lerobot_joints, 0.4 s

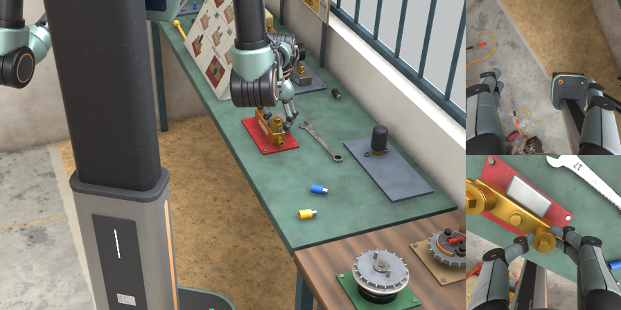R joints -16 8 100 8 -84 111, 326 -276 69, 1 0 -100, -34 -94 -1, 24, tips 0 -21 144, 12 18 145, -12 21 146. L joints -25 5 129 0 -89 92, 333 269 195, 24 8 -97, -1 -100 -8, 126, tips 0 75 145, 12 -74 147, -12 -74 147. Torso joints 931. Base. Camera -1138 -523 1043, 78 20 -59, 24 -97 -1
{"right_j1.pos": -15.9, "right_j2.pos": 7.6, "right_j3.pos": 99.9, "right_j4.pos": 7.5, "right_j5.pos": -83.5, "right_j6.pos": 111.3, "right_grip.pos": 19, "right_thumb_x.pos": 0.0, "right_thumb_y.pos": -21.1, "right_thumb_z.pos": 144.4, "right_index_x.pos": 11.5, "right_index_y.pos": 17.9, "right_index_z.pos": 145.3, "right_middle_x.pos": -11.5, "right_middle_y.pos": 21.3, "right_middle_z.pos": 145.9, "left_j1.pos": -25.5, "left_j2.pos": 5.5, "left_j3.pos": 128.8, "left_j4.pos": -0.2, "left_j5.pos": -89.1, "left_j6.pos": 91.7, "left_grip.pos": 100, "left_thumb_x.pos": 0.0, "left_thumb_y.pos": 75.1, "left_thumb_z.pos": 145.4, "left_index_x.pos": 11.5, "left_index_y.pos": -74.1, "left_index_z.pos": 146.5, "left_middle_x.pos": -11.5, "left_middle_y.pos": -74.1, "left_middle_z.pos": 146.5, "t1.pos": 930.8, "forward.pos": 0.0, "left.pos": 0.0, "turn_left.pos": 0.0}

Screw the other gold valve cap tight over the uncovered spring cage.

{"right_j1.pos": -16.9, "right_j2.pos": 7.9, "right_j3.pos": 100.8, "right_j4.pos": 7.8, "right_j5.pos": -83.6, "right_j6.pos": 130.4, "right_grip.pos": 6, "right_thumb_x.pos": 0.0, "right_thumb_y.pos": 21.2, "right_thumb_z.pos": 116.7, "right_index_x.pos": 11.5, "right_index_y.pos": -12.2, "right_index_z.pos": 129.5, "right_middle_x.pos": -11.5, "right_middle_y.pos": -14.6, "right_middle_z.pos": 128.0, "left_j1.pos": -25.8, "left_j2.pos": 5.5, "left_j3.pos": 129.0, "left_j4.pos": -0.1, "left_j5.pos": -88.9, "left_j6.pos": 91.7, "left_grip.pos": 100, "left_thumb_x.pos": 0.0, "left_thumb_y.pos": 75.2, "left_thumb_z.pos": 145.4, "left_index_x.pos": 11.5, "left_index_y.pos": -74.1, "left_index_z.pos": 146.5, "left_middle_x.pos": -11.5, "left_middle_y.pos": -74.1, "left_middle_z.pos": 146.5, "t1.pos": 931.0, "forward.pos": -0.2, "left.pos": -0.1, "turn_left.pos": 0.0}
